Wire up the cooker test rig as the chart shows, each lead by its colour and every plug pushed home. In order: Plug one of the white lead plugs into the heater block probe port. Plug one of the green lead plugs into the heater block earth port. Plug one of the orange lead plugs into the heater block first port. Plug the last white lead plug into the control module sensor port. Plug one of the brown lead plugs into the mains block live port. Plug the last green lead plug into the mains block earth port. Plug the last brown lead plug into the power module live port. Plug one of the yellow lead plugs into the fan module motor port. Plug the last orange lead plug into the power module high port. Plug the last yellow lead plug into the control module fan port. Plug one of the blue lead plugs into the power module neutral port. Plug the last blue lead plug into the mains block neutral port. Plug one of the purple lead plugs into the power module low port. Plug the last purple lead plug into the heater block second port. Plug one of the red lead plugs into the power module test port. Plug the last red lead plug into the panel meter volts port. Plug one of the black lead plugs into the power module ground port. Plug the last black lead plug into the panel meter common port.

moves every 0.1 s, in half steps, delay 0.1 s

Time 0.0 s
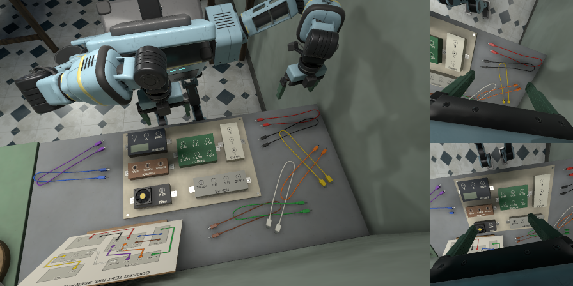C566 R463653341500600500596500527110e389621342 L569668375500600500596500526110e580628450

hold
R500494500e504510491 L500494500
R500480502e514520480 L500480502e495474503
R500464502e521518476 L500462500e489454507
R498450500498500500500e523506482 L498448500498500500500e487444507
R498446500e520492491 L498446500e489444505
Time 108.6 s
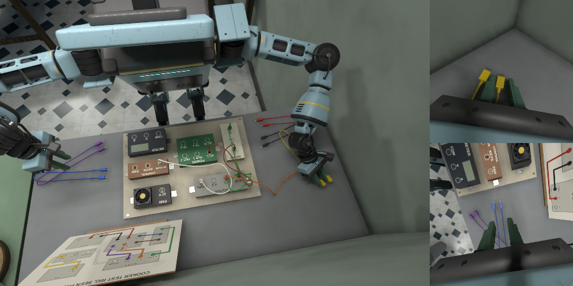C566 R378679312517598502516499401025e314643363 L609730308554561442427500432025e596660406

L500510500
L500500500
hold
hold
hold
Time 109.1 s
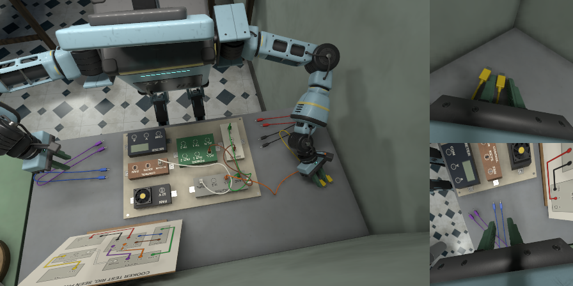C566 R378679312517598502516499401025e314643363 L609730308554561442427500432025e596660406

hold
hold
L500500500500500500475
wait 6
L502490500
L501472498
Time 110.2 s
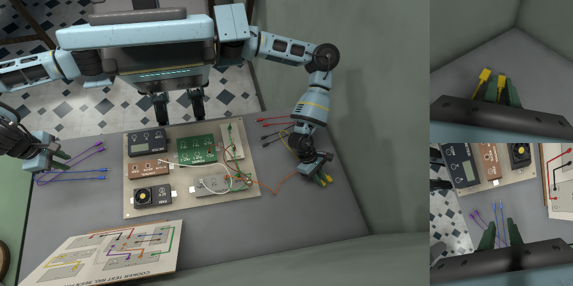C566 R378679312517598502516499401025e314643363 L609730308554561442427500432016e596660406

L500454498
L500444500
L500454500
hold
L500496500
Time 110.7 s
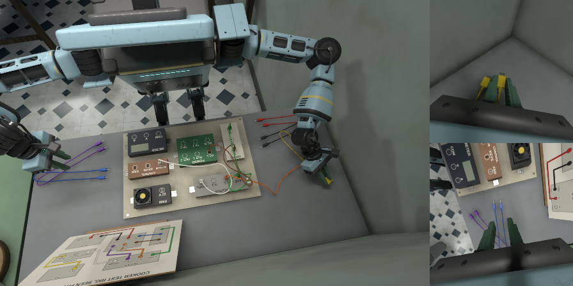C566 R378679312517598502516499401025e314643363 L609719308554561442426500432016e597657410

hold
hold
L500482500
L500452500
L500422498
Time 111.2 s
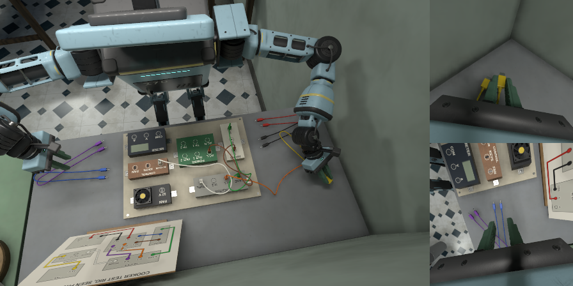C566 R378679312517598502516500401025e314643363 L609714308554561442426500432016e597656411

L501402498497500497500
L503394497495500495500
L503392497492500494500
L501392496492500494500
L501392496492502494500
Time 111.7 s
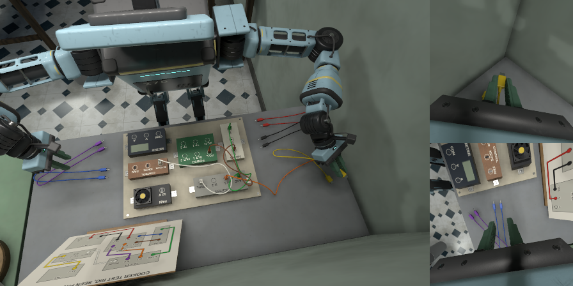C566 R378679312517598502516499401025e314643363 L610686308556555439426500432016e597652416

L502392493492502494500
L505392495492500494500
L504392493492500492500
Re500500502 L502392493492500492500e498478492
L502392493490502492500
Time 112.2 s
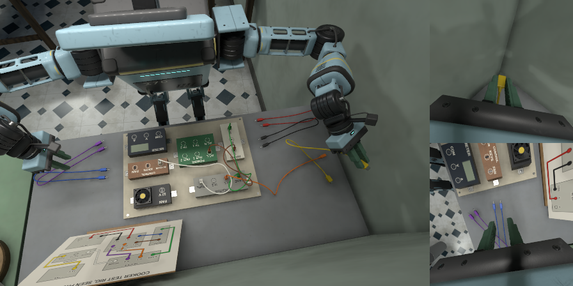C566 R378679312517598502516499401025e314643363 L611657306559547434425500433016e597648415

L502390493490502492500
L505394495492500492500
L503390495492500492500
L503392495490500492500
L502392493490502492500e492468475
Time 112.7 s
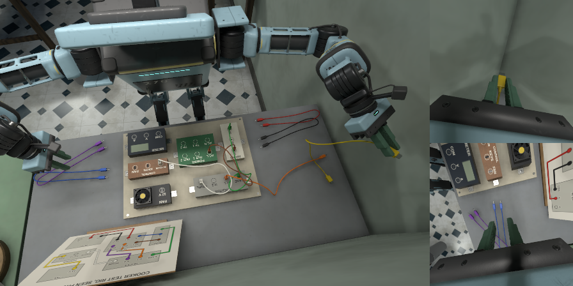C566 R378679312517598502516500401025e314643363 L611628305561537430425500434016e596642409

L505392495490502492500
L503388495490500492500
L503392495492500494500
L502392493492500494500
L503392495492502492500
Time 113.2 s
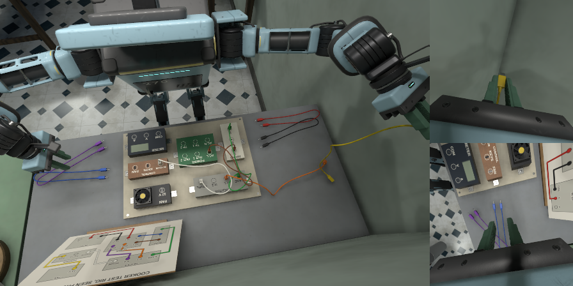C566 R378679312517598502516499401025e314643363 L612599303562528427424499435016e593633401

L501392496492502492500e479450472
L501396496492500494500e475448471
L501400498492500494500
L501418498495500495500
L501434498495500497500
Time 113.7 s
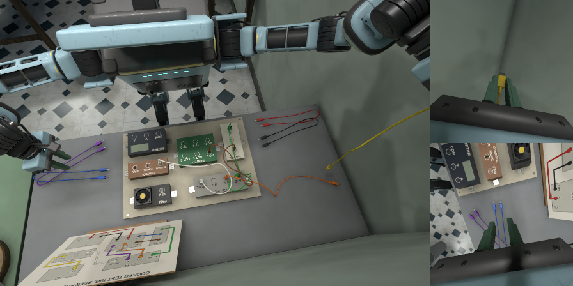C566 R378679312517598502516499401025e314644363 L613572302563520425423500436016e587620393

L501458498497500497500
hold
hold
hold
L500500500
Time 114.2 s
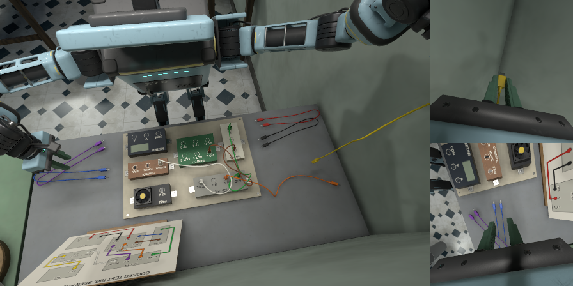C566 R378679312517598502517499401025e314644363 L613567302563518424423500436016e585617391

hold
hold
hold
hold
hold
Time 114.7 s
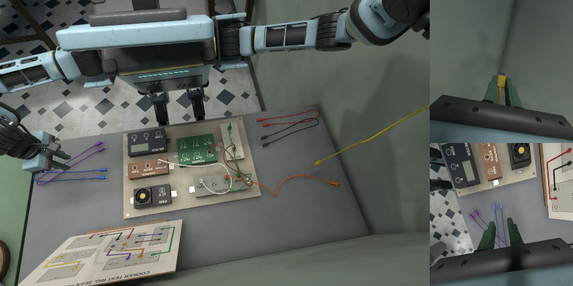C566 R378679312517598502516499401025e314644363 L613567302563518424423500436016e585617391

hold
hold
hold
hold
hold
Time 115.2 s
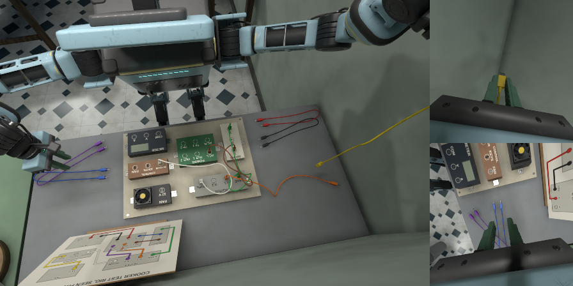C566 R378679312517598502516499401025e314644363 L613567302563518424423500436016e585617391

hold
hold
hold
hold
hold
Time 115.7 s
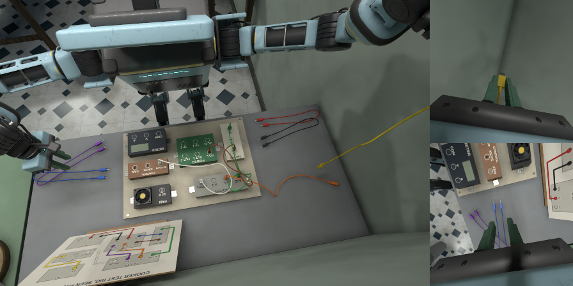C566 R378679312517598502516499401025e314644363 L613567302563518424423500436016e585617391

hold
hold
hold
hold
hold
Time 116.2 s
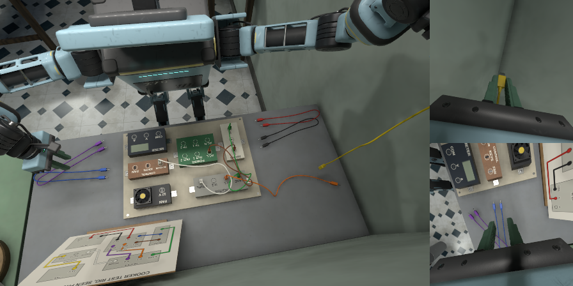C566 R378679312517598502516499401025e314644363 L613567302563518424423500436016e585617391

hold
hold
hold
hold
hold
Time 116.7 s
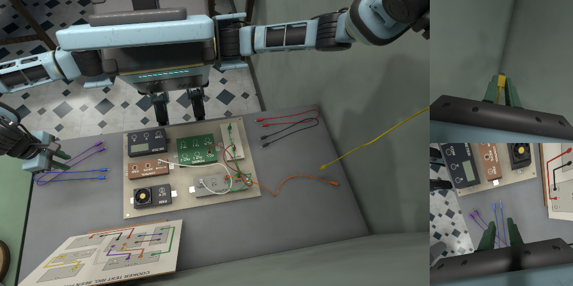C566 R378679312517598502516499401025e314644363 L613567302563518424423500436016e585617391

hold
hold
hold
hold
hold
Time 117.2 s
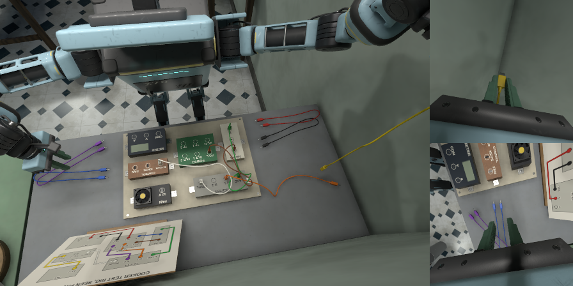C566 R378679312517598502516499401025e314644363 L613567302563518424423500436016e585617391

hold
hold
hold
hold
hold
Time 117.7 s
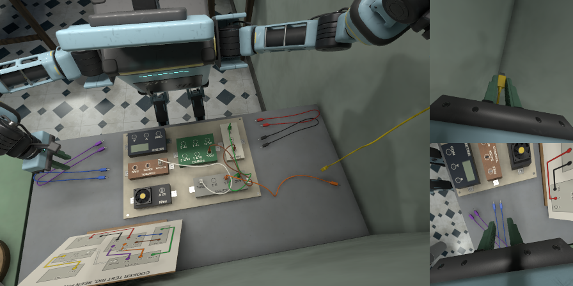C566 R378679312517598502516499401025e314644363 L613567302563518424423500436016e585617391

hold
hold
hold
hold
hold
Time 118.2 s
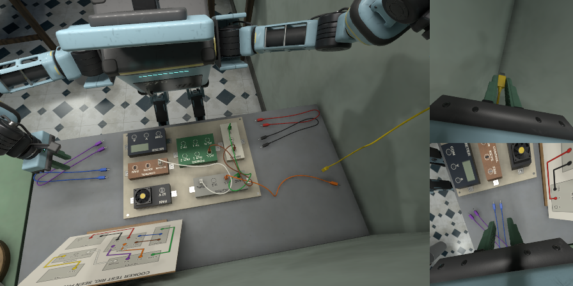C566 R378679312517598502516499401025e314644363 L613567302563518424423500436016e585617391

hold
hold
hold
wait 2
L485504487500504500500
L467506473500508500500
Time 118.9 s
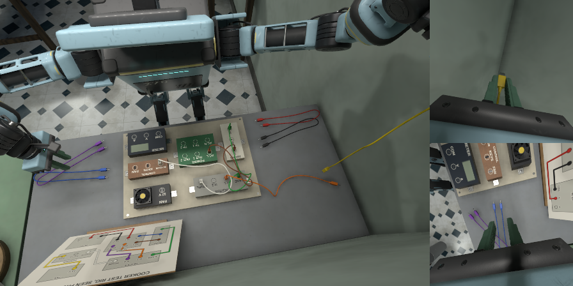C566 R378679312517598502516499401025e314644363 L612567301562518424423500437016e585618390

L446510455500514500500
L429512445500520500500
L424516442500522500500
L424516442500524500500e489496478
L424516440500526500500
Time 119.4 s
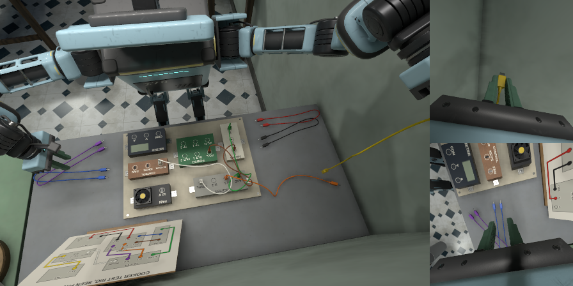C566 R378679312517598502516499401025e314644363 L594571287548518414413500451016e582618384

L422514440500528500500
L422516440500526500500
L424516442500526500500
L425514444500524500500
L428514447500522500500
